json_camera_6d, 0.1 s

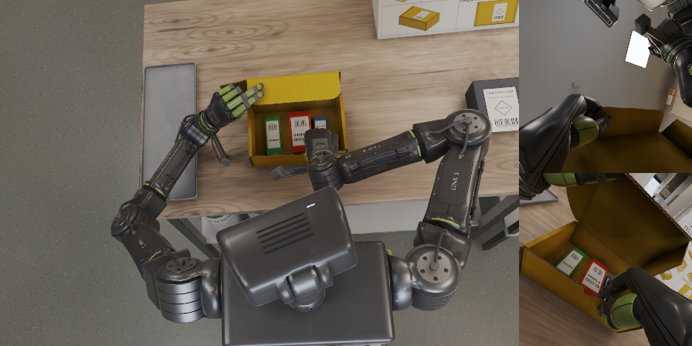R 134 -48 1334, 9 24 97, -6 -97 24, 0, tips 16 41 124, 25 52 124, 7 52 124, -10 43 56, -22 42 51. L -3 -187 1249, 82 -56 -14, 8 -13 99, 0, tips 26 -67 116, 22 -77 125, 7 -68 133, -11 -43 56, -22 -42 51. Base. Camera 2179, -10 -32 -94
{"right": {"position": [0.134, -0.048, 1.334], "rotation": [-0.995, 0.074, 0.070, -0.055, -0.968, 0.244], "gripper": 0.000, "thumb": [0.016, 0.041, 0.124], "index": [0.025, 0.052, 0.124], "middle": [0.007, 0.052, 0.124], "ring": [-0.010, 0.043, 0.056], "little": [-0.022, 0.042, 0.051]}, "left": {"position": [-0.003, -0.187, 1.249], "rotation": [0.569, 0.820, 0.061, 0.082, -0.131, 0.988], "gripper": 0.000, "thumb": [0.026, -0.067, 0.116], "index": [0.022, -0.077, 0.125], "middle": [0.007, -0.068, 0.133], "ring": [-0.011, -0.043, 0.056], "little": [-0.022, -0.042, 0.051]}, "base": [0.000, 0.000, 0.000]}

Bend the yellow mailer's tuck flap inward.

{"right": {"position": [0.136, -0.043, 1.347], "rotation": [-0.994, 0.078, 0.078, -0.055, -0.964, 0.260], "gripper": 0.000, "thumb": [0.020, 0.077, 0.103], "index": [0.019, 0.035, 0.116], "middle": [0.005, 0.035, 0.114], "ring": [-0.010, 0.044, 0.055], "little": [-0.022, 0.042, 0.051]}, "left": {"position": [0.001, -0.186, 1.261], "rotation": [0.556, 0.830, 0.050, 0.065, -0.103, 0.993], "gripper": 0.000, "thumb": [0.020, -0.084, 0.104], "index": [0.023, -0.067, 0.124], "middle": [0.003, -0.026, 0.110], "ring": [-0.011, -0.043, 0.055], "little": [-0.021, -0.041, 0.052]}, "base": [0.000, 0.000, 0.000]}
